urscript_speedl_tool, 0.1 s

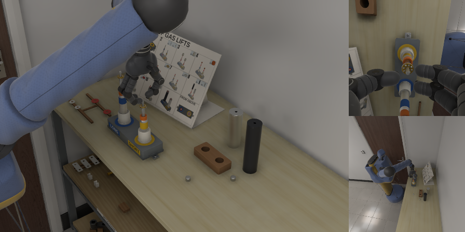R -110 903 1405, -1 100 0, -81 -1 -58, 22, tips 0 -23 158, 15 22 160, -15 22 160. Base. Camera 1114, 0 57 82, 100 0 0

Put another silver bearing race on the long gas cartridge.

speedl(in_tool([-0.107, 0.034, -0.061, -0.02, 0.02, 0.38]), a=5)
rq_move(225)
set_thumb([0.000, 0.000, 0.000])
set_index([0.000, 0.000, 0.000])
set_middle([0.000, 0.000, 0.000])
set_base([0.000, 0.000, 0.00])
